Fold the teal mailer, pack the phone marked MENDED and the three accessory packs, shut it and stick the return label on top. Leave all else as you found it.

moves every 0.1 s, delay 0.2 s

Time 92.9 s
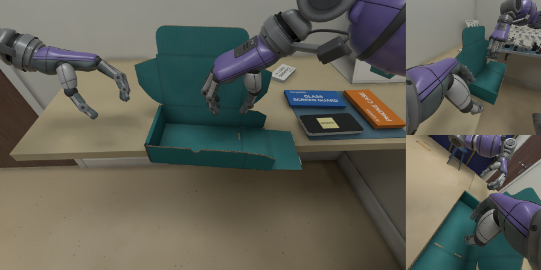C547 R516565328500600505400500509039t515520624i521574625m504574625r487574621e598527282 L451564331544581462423513438056t515488624i521418626m504418625r488417621e398560271 E500547

R554499498497500499500e522502475 L508498498511515507500i500499500m500499500
R551497499e518500477 L508496499511515507500
R544499499498500500500e513501483 L508497498511514506500
R527499500 L508497498511514506500
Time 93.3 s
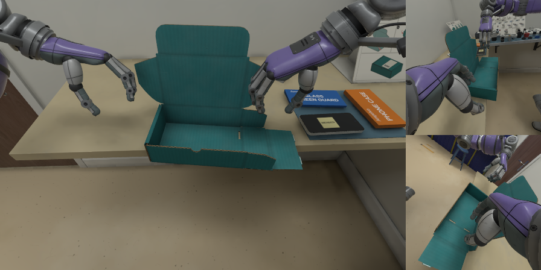C547 R539563327500600502400500509039t515520624i521574625m504574625r487574621e609528271 L454563331529590469411514457057t515489624i521417626m504417625r488417621e402557275 E500547

L509498498511514506500t500501500m500499500r500499500
L510497499512515506500
L511498499512515506500i500499500
L512499499511515507500e504490506
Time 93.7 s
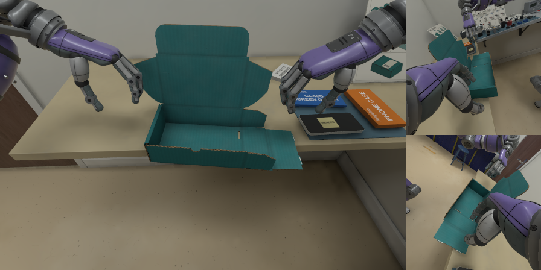C547 R551563327499600501400499509039t515520624i521574625m504574625r487574621e612528266 L457562330515597479403511478058t515490624i521417626m504417625r488417621e404555279 E500547

L515500499510514506500e502487506
L523502500509511505500e508492508
L533505502507509503500e516499511
L541508505504505502500
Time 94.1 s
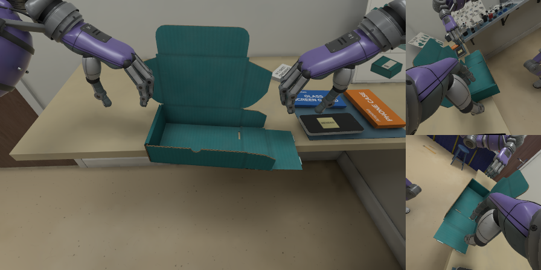C547 R551563327500600501400500509039t515520624i521574625m504574625r487574621e612528266 L461562331503600493400503500059t515490624i521416626m504416625r488416621e407552282 E500547

L544511506
L544512507
L543515506
L535524505
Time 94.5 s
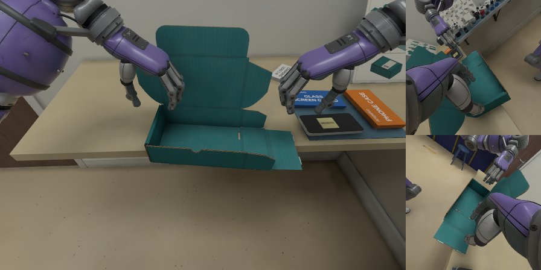C547 R551563327500600501400500509039t515520624i521574625m504574625r487574621e612528266 L479566333499600499400499509059t515490624i521416626m504416625r488416621e418553289 E500547

L525534503
R500500500 L516539502
L511536501
L506523501
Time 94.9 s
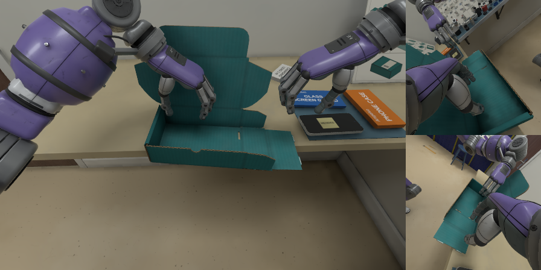C547 R551563327500600501400500509039t515520624i521574625m504574625r487574621e612528266 L491575334499600499400499509059t515490624i521416626m504416625r488416621e425557290 E500547

L501509501
L499501500
hold
hold
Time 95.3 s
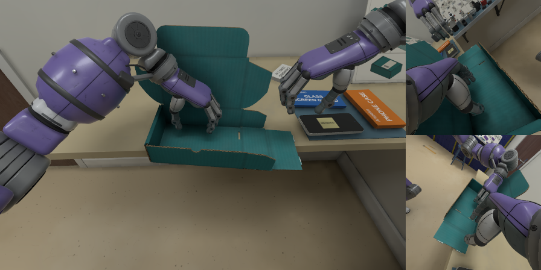C547 R551563327500600501400500509039t515520624i521574625m504574625r487574621e612528266 L494585335499600499400499509059t515490624i521416626m504416625r488416621e426561289 E500547

hold
hold
R501500499
hold
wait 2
